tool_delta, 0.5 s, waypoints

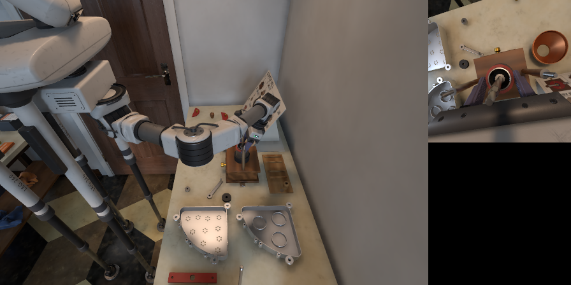R 94 624 664, -39 92 -1, 2 1 100, 57. Base. Camera 786, -3 67 74, 100 5 0

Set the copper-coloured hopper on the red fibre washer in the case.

R502500496500500500512 B500500500
